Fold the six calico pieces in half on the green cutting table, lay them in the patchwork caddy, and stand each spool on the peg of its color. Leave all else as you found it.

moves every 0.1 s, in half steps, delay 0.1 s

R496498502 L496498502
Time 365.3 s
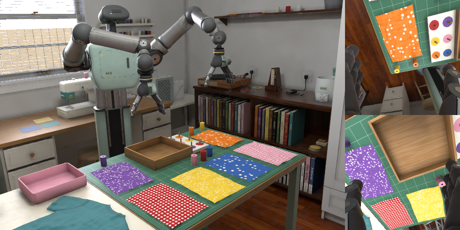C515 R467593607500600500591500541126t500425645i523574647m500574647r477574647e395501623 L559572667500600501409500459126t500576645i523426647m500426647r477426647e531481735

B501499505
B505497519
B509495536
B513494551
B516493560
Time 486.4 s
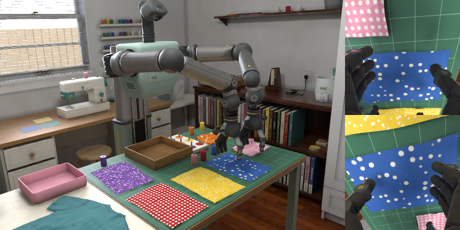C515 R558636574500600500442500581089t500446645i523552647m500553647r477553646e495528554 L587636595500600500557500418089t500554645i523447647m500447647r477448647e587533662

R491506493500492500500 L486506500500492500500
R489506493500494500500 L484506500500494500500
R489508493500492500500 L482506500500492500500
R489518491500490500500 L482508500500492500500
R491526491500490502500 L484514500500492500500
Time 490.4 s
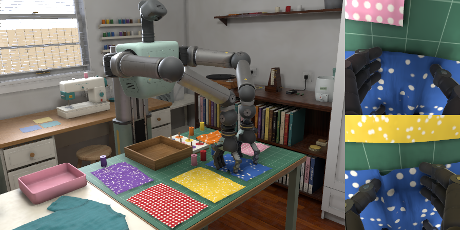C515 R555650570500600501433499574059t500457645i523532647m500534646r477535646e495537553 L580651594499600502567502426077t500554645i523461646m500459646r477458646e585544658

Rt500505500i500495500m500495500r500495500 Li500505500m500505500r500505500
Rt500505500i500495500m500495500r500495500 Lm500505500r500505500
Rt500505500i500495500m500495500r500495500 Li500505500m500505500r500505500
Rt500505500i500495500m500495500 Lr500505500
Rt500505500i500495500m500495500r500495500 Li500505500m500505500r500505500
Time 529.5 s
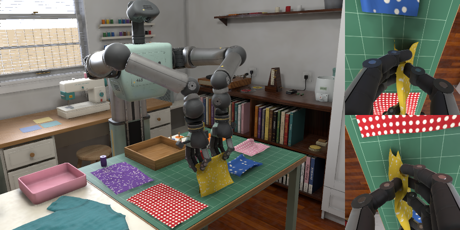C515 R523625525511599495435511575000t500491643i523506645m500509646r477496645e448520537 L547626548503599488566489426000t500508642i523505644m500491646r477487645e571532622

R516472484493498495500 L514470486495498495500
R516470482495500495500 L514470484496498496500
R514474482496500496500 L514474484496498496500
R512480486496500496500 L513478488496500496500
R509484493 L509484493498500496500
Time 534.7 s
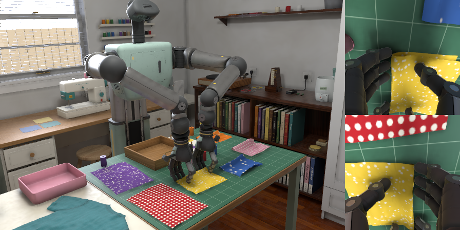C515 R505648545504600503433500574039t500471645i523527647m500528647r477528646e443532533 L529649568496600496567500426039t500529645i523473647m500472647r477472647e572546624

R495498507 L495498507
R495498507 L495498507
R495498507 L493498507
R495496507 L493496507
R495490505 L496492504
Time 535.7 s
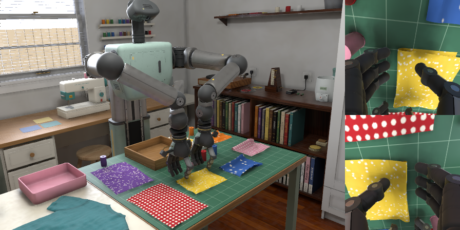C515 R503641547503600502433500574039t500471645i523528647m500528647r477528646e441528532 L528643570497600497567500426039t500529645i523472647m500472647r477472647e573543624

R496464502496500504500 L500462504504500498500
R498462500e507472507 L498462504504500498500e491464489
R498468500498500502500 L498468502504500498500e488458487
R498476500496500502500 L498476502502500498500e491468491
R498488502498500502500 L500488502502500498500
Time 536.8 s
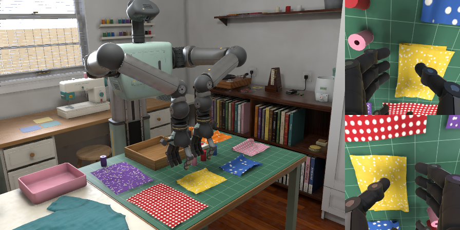C515 R502634546500600500433500575039t500471645i523528647m500528647r477528646e440521534 L527634570500600500567500425039t500529645i523472647m500472647r477472647e571534621

B498501458
B497501445
B497501437
B497502436
B497502441
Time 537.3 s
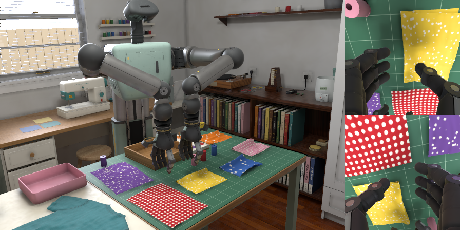C515 R480634540500600500448500585039t500471645i523528647m500528647r477528646e415521540 L509634559500600500552500415039t500529645i523472647m500472647r477472647e560534599

B497501452
B498500467
B500500483
hold
hold
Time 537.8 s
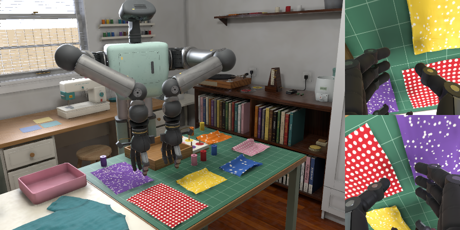C515 R463634538500600500460500591039t500471645i523528647m500528647r477528646e401521545 L495634553500600500541500409039t500529645i523472647m500472647r477472647e553534588

hold
hold
hold
hold
hold
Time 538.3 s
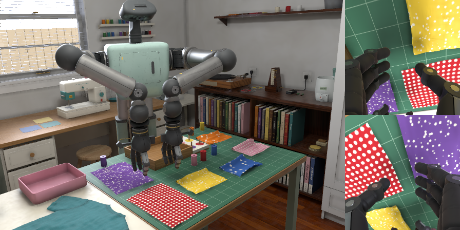C515 R464634538500600500459500591039t500471645i523528647m500528647r477528646e402521545 L495634553500600500541500409039t500529645i523472647m500472647r477472647e553534588

R500498498t500499500i500501500m500501500r500501500 L502498498t500501500i500499500m500499500
R499498494t500495500i500505500m500505500r500504500 L501498494t500504500i500496500m500496500r500496500
R498498486500498500500t500492500i500508500m500508500r500508500 L501498490500498500500t500508500i500492500m500492500r500492500
R500500482t500489500i500511500m500510500r500510500 L502500484500496500500t500511500i500490500m500490500r500490500
R501500478500498500500t500488500i500512500m500511500r500511500 L504500479500496500500t500512500i500488500m500488500r500489500
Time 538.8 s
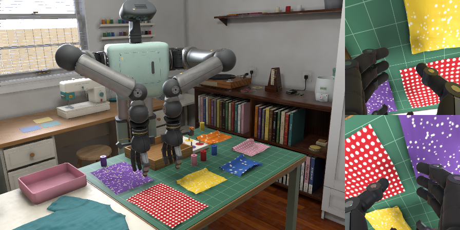C515 R464634535500600500459500591049t500466645i523533647m500533647r477533646e402522545 L496634551500600500542500409049t500534645i523467647m500467647r477467647e552534587

R501500474500496500500t500487500i500512500m500512500r500512500 L505500477500496500500t500512500i500488500m500488500r500488500
R501498472t500487500i500512500m500512500r500512500 L503500477500496500500t500513500i500488500m500488500r500488500
R503500471500496500500t500488500i500511500m500512500r500512500 L503500477498494500500t500513500i500488500m500488500r500488500
R503500471500494500500 L503500477498494500500
R503500471500494500500 L505500475500494500500
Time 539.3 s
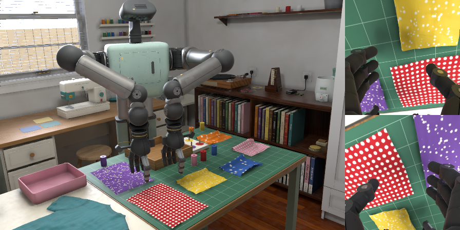C515 R465634527500600500455500589086t500448645i523551647m500551647r477551647e404522545 L497635543500600500546500411086t500552645i523449647m500449647r477449647e550534586

R505500471498494500500 L503500475500494500500
R505502471498494500500 L503500477500492500500
R507502471500494500500t500499500 L503502477500492500500
R507500471500494500500 L503502475500492500500
R507502471500492500500 L503502475498492500500
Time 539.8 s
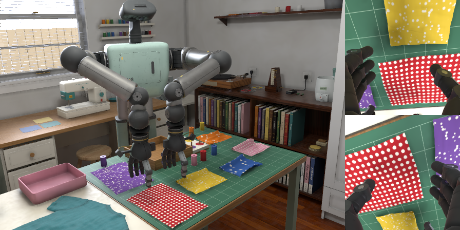C515 R466635518500600500450500587089t500446645i523552647m500553647r477553647e408524545 L498636536500600501552501415090t500554645i523447647m500447647r477447647e546536584

R507502471500492498500 L503502477498492500500
R509502471500492498500e520524500 L503504477500492498500
R511502471498492500500e520526500 L503504475500492498500
R509504471500492500500e529518503 L501504476500492500500
R511504471500492500500e533516504 L503506475500492500500
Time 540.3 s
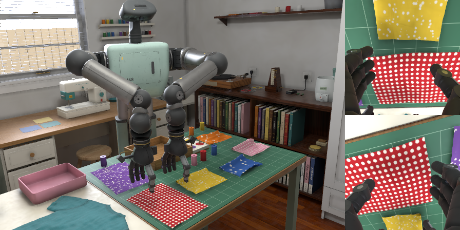C515 R469636510500600500444500583089t500446645i523552647m500553647r477553647e413527545 L499637529500600500558500418090t500555645i523447647m500447647r477447647e541537582

R512504468498492500500 L503510475500490500500
R512504468498492500500 L503512473500488500500
R514510468500490500500e541540507 L503522473500488502500
R514516466500488500500e552552512 L503530473500488502500
R512528466502488502500e567560518 L502532482500492500500
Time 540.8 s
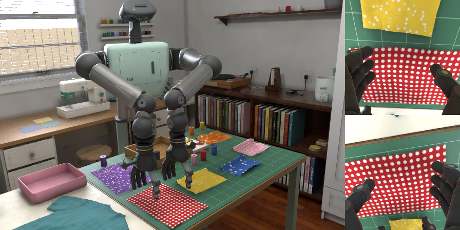C515 R473639500500600501436500577089t500446645i523552647m500553647r477553647e422535547 L500643521499600501567502426090t500555645i523447647m500447647r477447647e533541580

R512534468500490502500 L501526492498496500500
R510532483500492500500 L500524502500498500500
R505518493 L502512502
R498520504 L498514504
R496518502 L498514502
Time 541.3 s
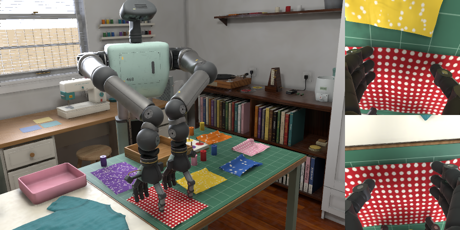C515 R475646495500600501432499573089t500446645i523552647m500553647r477553647e432545551 L500649520499600501568502427090t500555645i523447647m500447647r477447647e531546579

R498516504 L498514502
R498514504 L500510504
R496510504 L500506504
R496506504 L500504504
R496504504
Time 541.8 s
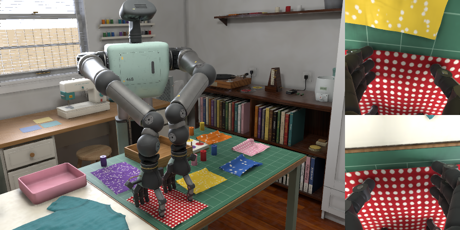C515 R475650495500600501432499573089t500446645i523552647m500553647r477553647e434548552 L500651520499600501568501427090t500555645i523447647m500447647r477447647e530547579

hold
R497504506500500502500t500499500 Li500500499m500500499
hold
Rt500498500
hold
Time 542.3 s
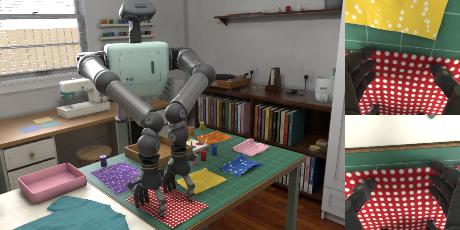C515 R475650495500600500432500573089t500446645i523552647m500553647r477553647e434548552 L500651520499600501568501427090t500555645i523447646m500447646r477447647e530548579

Rt500501500i500500499m500499499r500498500 Lt500498500i500503500m500502500r500501500
Rt500504500i500496500m500496500r500495500 Lt500494500i500506500m500506500r500505500
Rm500495500
R495504507t500504500i500495500m500495500r500495500 Li500506500m500506500
Ri500496500m500495500r500495500 Li500506500m500506500r500505500
Rt500504500i500496500m500495500r500495500 Li500506500m500506500r500505500
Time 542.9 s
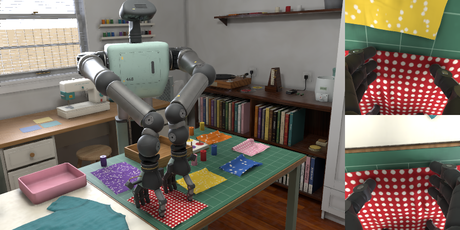C515 R475650494500600500432500573084t500448645i523548647m500549646r477549646e434548552 L500651519499600501568501427082t500553645i523453646m500453646r477450647e530548579

Rt500505500i500495500m500495500r500495500 Lt500495500i500506500m500506500r500505500
Rm500495500r500495500 Lt500494500i500506500m500505500r500505500
Rt500506500i500495500m500495500r500495500 Lt500494500m500505500r500505500
Ri500495500m500495500r500495500 Lt500494500i500505500m500505500r500505500
Rt500507501i500495500m500495500r500495500 Lt500494500i500505500m500505500r500505500
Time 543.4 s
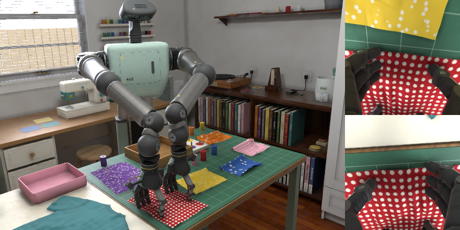C515 R475650494499600501432499573077t500449644i523543647m500544646r477544646e434548552 L500651520499600501568501427071t500549644i523460646m500461646r477456646e530548579

Ri500495500m500495500r500495500 Lt500494500i500505500m500505500r500505500
Rt500507500i500495500m500495500r500495500 Lt500494500i500505500m500505500r500505500
Rt500502500i500495500m500495500r500495500 Lt500494500i500505500m500505500r500505500
Ri500495500m500495500r500495500 Lm500505500r500505500
Ri500495500m500495500r500495500 Lt500494500i500505500m500505500r500505500
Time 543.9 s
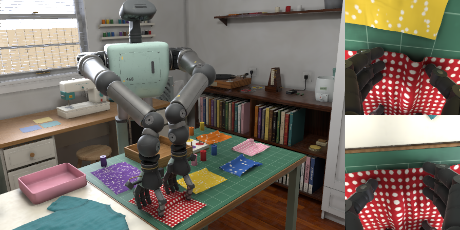C515 R475650494499600501432499573071t500451645i523538647m500540646r477540646e434548552 L500651520499600501568501427061t500545644i523464646m500466646r477461647e530548579

Ri500495500m500495500r500495500 Lm500505500r500505500
Ri500495500m500495500r500495500 Lt500495500i500505500m500505500r500505500
Ri500495499m500495500r500495500 Lt500495500i500505500m500505500r500505500
Ri500495499m500495500r500495500 Lt500495500m500505500r500505500
Ri500495500m500495500r500495500 Lt500495500i500505500m500505500r500505500
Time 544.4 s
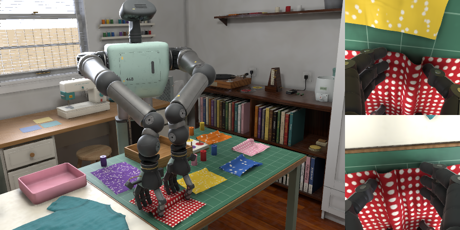C515 R475650495499600501432499573068t500450644i523533646m500536647r477535646e435548552 L500651520499600501568501427052t500541645i523469646m500472646r477466647e530548579

Ri500496500 Lt500495500i500505500m500505500r500505500
Ri500496500m500495500r500495500 Lt500495500i500505500m500504500r500505500
Ri500495500m500495500r500495500 Lt500495500i500505500m500504500r500505500
Rm500495500r500495500 Lt500495500i500505500m500504500r500505500
Ri500496500m500495500r500495500 Lt500495500i500505500m500504500r500506500
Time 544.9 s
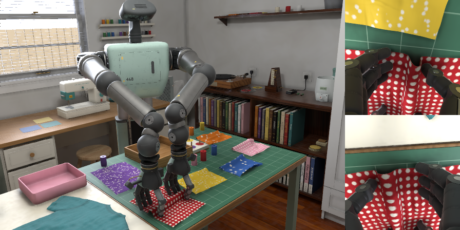C515 R475650495499600501432499573065t500450644i523526646m500533647r477532647e435548552 L500651520499600501568501427042t500538645i523476646m500479646r477470647e530548579

Ri500496500m500495500r500495500 Lt500495500i500505500m500504500
Ri500496501m500495500r500495500 Lt500495500i500505500m500504500r500506499
Ri500496501m500494500r500495500 Lt500495500i500505500m500504500r500506499
Ri500495500r500494500 Lt500495500i500505500m500504500r500506499
Ri500494500 Lt500495500i500505500m500504500r500505500
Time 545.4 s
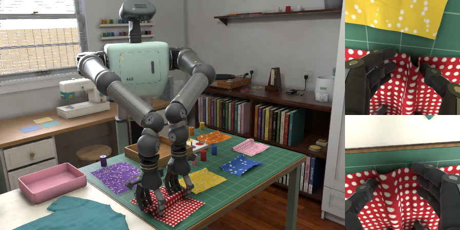C515 R475650495499600501432498573063t500450644i523522647m500530647r477530647e435548552 L500651519499600501568501427033t500535645i523481647m500484646r477476646e530548579

Rm500494500r500494500 Lt500495500i500505500m500504500r500504500
Ri500494500m500494500 Lt500495500i500506500m500504500r500504500
Ri500494499r500499499 Lt500495500m500504500r500504500
Ri500494499m500493499 Lt500495500i500502499m500505500r500504500
Ri500494499m500498499 Lt500495500m500505500r500504500
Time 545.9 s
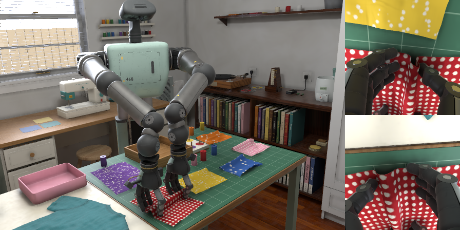C515 R475650495499600502432498573061t500450645i523513647m500529647r477528647e435549552 L499651520499600501568502427023t500530645i523484647m500489646r477482646e529548579

Ri500495500 Lt500495500m500505500r500504500
Lt500495500m500505500r500504500
Ri500496500m500499499 L500504504t500495500m500505500r500504500
Ri500495500 Lt500495500m500505500r500504500
Rm500499500 Lt500494500m500505500r500504500
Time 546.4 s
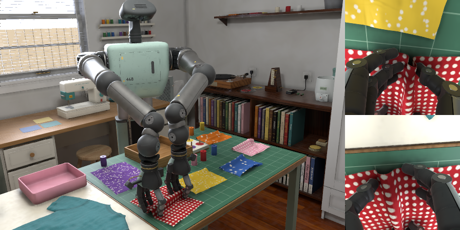C515 R475650495499600501432499573060t500452644i523506646m500530646r477528646e435548552 L500651519499600501568501427013t500526645i523484646m500496647r477488646e530547579

Ri500495500 Lt500494499m500500499r500504500
Ri500495500 Lt500494499r500504500
Ri500495500 Lt500494499r500505500
Rt500505500i500498499m500498500r500499500 Lt500495500r500505500
Rt500508500i500497498m500496499r500497500 Lt500495500r500505500
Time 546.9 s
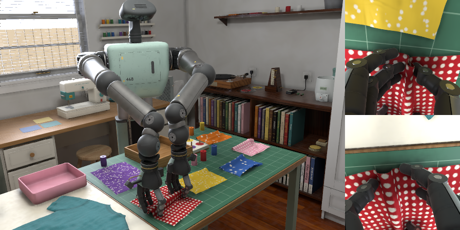C515 R475650495499600501432498573060t500452645i523505647m500530647r477528646e435548552 L500651519499600501568501427007t500521645i523484646m500496646r477493647e530548579

Rt500510500i500496497m500495499r500496499 Lt500495500r500505500
Rt500510500i500496498r500496499 Lt500494500r500504500
Rt500509500i500496499m500496500r500496500 Lr500503500
Rt500508500r500496500 Lt500494499
Rt500508500i500497500m500497500 Lt500493499
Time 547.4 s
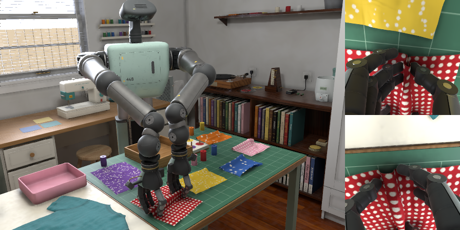C515 R476650494500600500432500573049t500458645i523500645m500524646r477524646e434548552 L500651519500600500568500427005t500519646i523484646m500496646r477499647e530547579

R493504511t500509500i500497500m500497500r500497500
Rt500509499 Lt500493499
Rm500497500r500497500 Lt500493499
Rt500508499r500497500 Lt500493499
Rt500508500m500497500r500497500 Lt500493499
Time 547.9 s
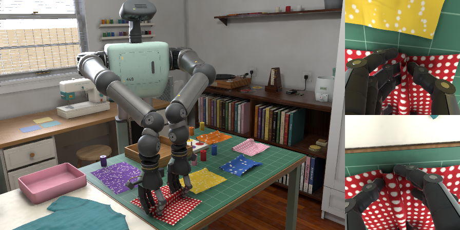C515 R476650494500600500432500573039t500463644i523496645m500520646r477519646e434548552 L500651519500600500568500427001t500515646i523484646m500496646r477500647e530547579

Lt500493499
Rt500508500m500497500r500498500 Lt500493499
Rt500508499r500498500 Lt500492499m500499500
Rm500498500r500498500 Lt500492499
Rt500507499m500498500r500498500 Lt500491498
Rt500507499r500498500 Lt500491498
Lt500495498
Rm500498500r500498500 Lt500493497i500502500m500503499r500502499
Rt500506499 Lt500489495i500503499m500505498r500504498
Rt500507499i500499500m500498499r500498499 Lt500486494i500505499m500506498r500505498
Rt500509498i500498499m500497499r500497499 Lt500485493i500505498m500507497r500505497
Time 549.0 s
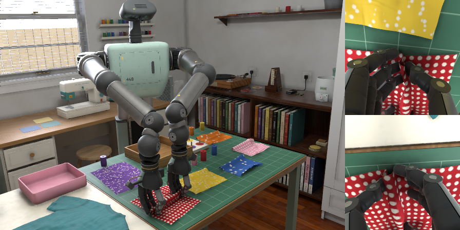C515 R476650494500600500432500573028t500469644i523496645m500514646r477514646e434548552 L500651519500600500568500427000t500510646i523486646m500493647r477501646e530547579

Rt500509498
Rm500497499r500497499
Rt500507499r500498500
Rm500498500r500498500
Lr500502500
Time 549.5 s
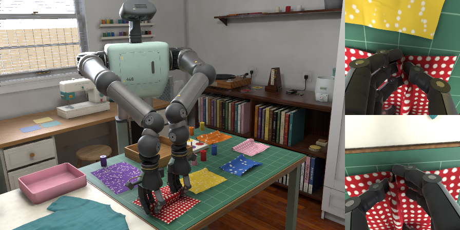C515 R475650494499600500432499573017t500476643i523495644m500511644r477510645e434548552 L500651519500600500568501427000t500509646i523490644m500492647r477504644e530547579

Rt500504500m500498500r500498500
Rt500498503i500505503m500502502r500501502
Rt500496503m500499502r500499502
Rr500498501
Rt500496501m500496501r500496501
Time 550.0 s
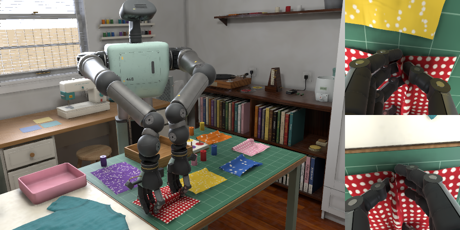C515 R475650494499600500432499573016t500476644i523499646m500510646r477508646e434548552 L500651519499600500568501427000t500509646i523490644m500492647r477505644e530547579

Rm500495500r500496500
Rm500495500r500495500
R499502506502500500500m500494500r500495500 L497502506500500502500
R499500506502500498500m500499500r500495500 L496500504498500504500
R500500504502500498500t500503499i500499499m500497498r500499499 L496498504
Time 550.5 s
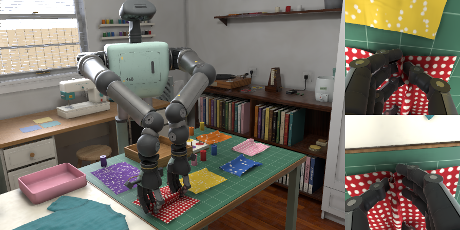C515 R475650495500600502432499573015t500474645i523499647m500506648r477503647e434548552 L500651519498600500568501427000t500509646i523490644m500492647r477505644e531547580

Rt500509498i500497498m500495497r500498498
Rt500512497i500495497m500493497r500496497
L500498502
Rt500508498m500496499r500497499
Rt500497502i500505502m500502502r500502502
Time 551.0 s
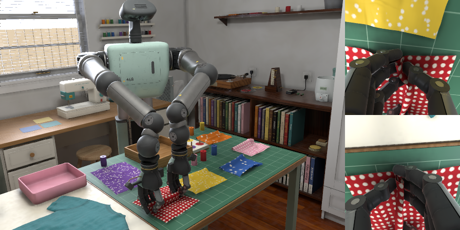C515 R475650495500600502432498573000t500484642i523495644m500501645r477499644e434549552 L500651519498600500568502427000t500507645i523490644m500490647r477505644e532547580

Rt500499503i500505503m500499502r500501503
R495496509t500500502r500501502
Rt500502501
Rt500504500
Rt500504500
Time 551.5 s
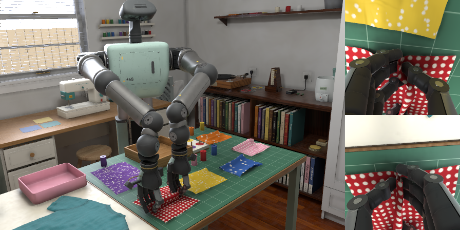C515 R475650495500600502432499573000t500484645i523500647m500501647r477500647e433548551 L500651519498600500568502427000t500507645i523490644m500490647r477505644e532547580

Rt500505500
Rt500505500
Rt500503500
Rt500505498i500498499m500496498r500498499
Rt500510496i500496498m500493497r500495498
Rt500513494i500495497m500492496r500494497 Lt500489495
Rt500512495
hold
Li500500501
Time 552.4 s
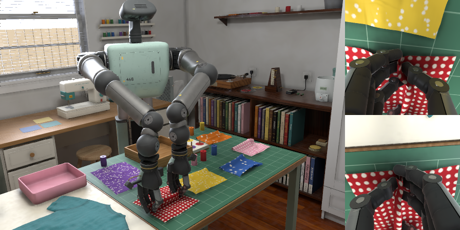C515 R475650495500600502432499573000t500486645i523495644m500503647r477496645e433548551 L500651519498600500568502427000t500507645i523490644m500490647r477505644e532547580

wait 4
L500500504
hold
hold
R497498506r500499499 L500498504m500510497
R495494507500500498500t500511495 L500496504t500490495
R495490507r500499500 L500490502498498500500r500499500
R497484506500498498500t500510496 L500484500
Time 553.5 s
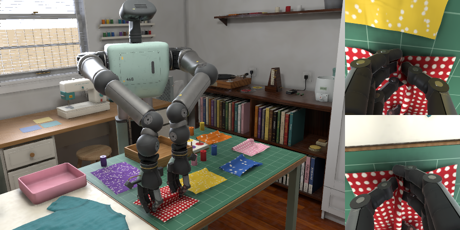C515 R475649496501600502432499573000t500486645i523495644m500503648r477496644e431546550 L500650520498600500568502427000t500506645i523490645m500490648r477505644e533547580

R497480506500498498500 L500480500498498500500
R497476506500498498500 L500476500496498500500r500501500
R499474506 L502474500
R498470504500500498500 L502472500
R500468504500500496500 L502468500498500498500
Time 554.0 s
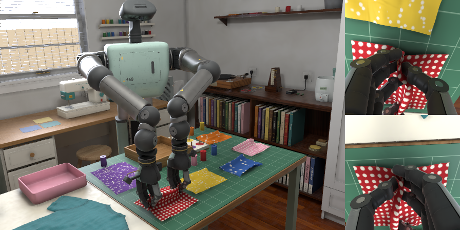C515 R475643496503600502430500572000t500487645i523495644m500504648r477495645e427541548 L500644519497600497569500428000t500506645i523490645m500490648r477505645e535543581

R498466502 L502466500
R498464502500502498500 L502464500498500498500
R502462502500502498500 L502462498
R502458500 L504458498498502500500
R502458500500500498500m500491496 L504458500498502500500
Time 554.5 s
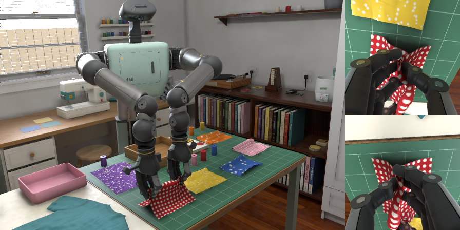C515 R475634496505600502431502573000t500487645i523495644m500504648r477495645e423534547 L501635517498600495569498428000t500506645i523490645m500490648r477505645e538538581

R502454500498502496500 L506454497498502498500
R502452500 L504452498498502498500e498468500
R502454498498504498500 L502454498498502498500e494460501
R502458500 L504460500498502498500e492460501
R502468500500502498500 L504468500
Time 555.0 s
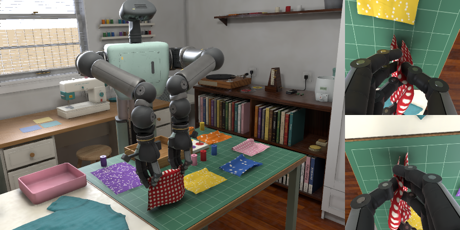C515 R476622495507600500433505574000t500487645i523495644m500504648r477495645e421527547 L502623516500600493568495427000t500506645i523490645m500490648r477505645e538528582

R502478500 L502476500498502500500
R500488502 L500488502
hold
hold
hold
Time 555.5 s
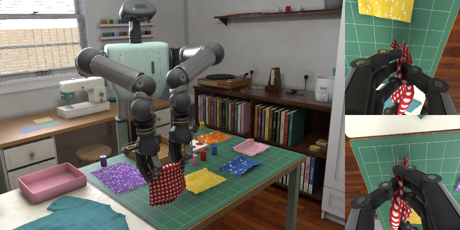C515 R477619494508600500433505574000t500487645i523495644m500504648r477495645e420526547 L503620516499600492567495426000t500506645i523490645m500490648r477505645e539526582

hold
hold
R498500502
hold
hold
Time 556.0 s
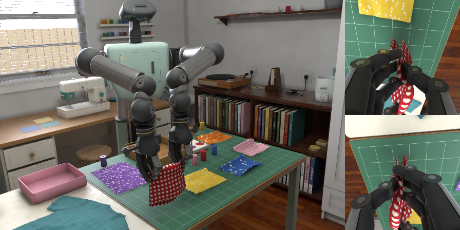C515 R477619494508600500433505574000t500487645i523495644m500504648r477495645e421526547 L503620516499600492567495426000t500506645i523490645m500490648r477505645e539526582

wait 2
R498504504 L498504504
R496510504 L498510504
R495516507500500502500 L497516506502500502500
R493520509 L493520509
R491524513 L491524513
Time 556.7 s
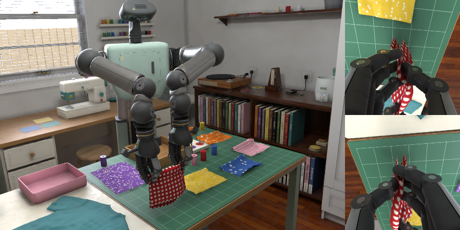C515 R476623495507600500433504574000t500487645i523495644m500504648r477495645e421528547 L502624517499600494567496426000t500506645i523490645m500490648r477505645e539528582

R488524516502500502500 L490524515
R486522520 L488522518502500502500
R484520520 L484522520
R480520520 L482520520
R481520524502500500500 L481518522
